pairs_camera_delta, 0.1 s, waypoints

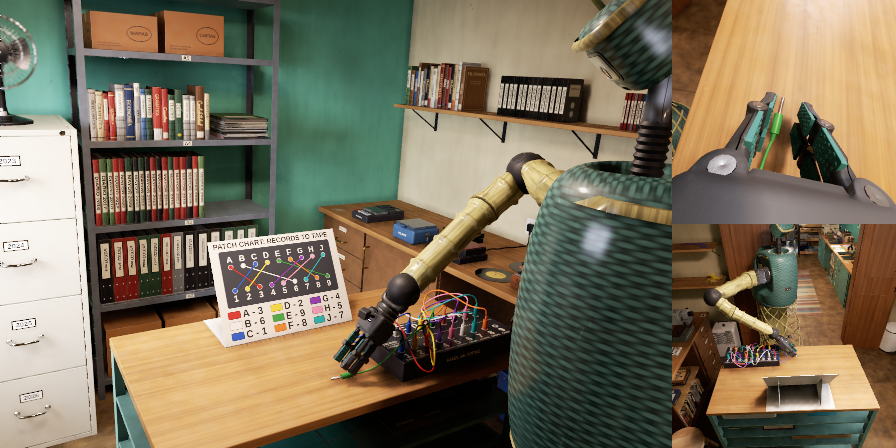R 30 352 1425, -62 78 -4, -40 -27 88, 31. Camera 1575, 5 -96 -26

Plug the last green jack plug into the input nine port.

position x=-2 y=+3 z=-2 rotation rx=+0.1 ry=+0.3 rz=-0.3
